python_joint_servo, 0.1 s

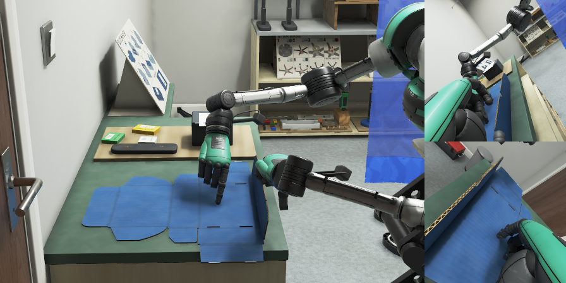R joints 60 27 -54 74 82 -69 -62, 564 -61 14, 12 0 -99, 1 100 0, 68, tips 16 -10 122, 16 102 125, 7 44 74, -10 40 66, -21 39 60. L joints 29 56 -29 107 117 -59 -67, 436 122 93, 6 -49 -87, -11 86 -50, 27, tips 16 -17 106, 16 -76 107, 6 -43 74, -10 -40 66, -22 -39 60. Torso joints 233. Base. Camera 591 1396 682, -1 -94 -35, -100 1 -1
right.servo_j([1.052, 0.476, -0.946, 1.294, 1.434, -1.199, -1.074])
right.gripper.move(0.068)
right.move_thumb(0.016, -0.010, 0.122)
right.move_index(0.016, 0.102, 0.125)
right.move_middle(0.007, 0.044, 0.074)
right.move_ring(-0.010, 0.040, 0.066)
right.move_little(-0.021, 0.039, 0.060)
left.servo_j([0.500, 0.971, -0.507, 1.871, 2.037, -1.024, -1.171])
left.gripper.move(0.027)
left.move_thumb(0.016, -0.017, 0.106)
left.move_index(0.016, -0.076, 0.107)
left.move_middle(0.006, -0.043, 0.074)
left.move_ring(-0.010, -0.040, 0.066)
left.move_little(-0.022, -0.039, 0.060)
torso.move(0.233)
base.move(0.000, 0.000, 0.000)

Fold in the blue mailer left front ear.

right.servo_j([1.044, 0.460, -0.967, 1.253, 1.414, -1.193, -1.086])
right.gripper.move(0.053)
right.move_thumb(0.018, -0.009, 0.123)
right.move_index(0.018, 0.091, 0.127)
right.move_little(-0.022, 0.039, 0.060)
left.servo_j([0.470, 0.877, -0.475, 1.701, 2.176, -1.184, -1.405])
left.move_thumb(0.016, -0.018, 0.106)
left.move_index(0.017, -0.077, 0.107)
torso.move(0.232)
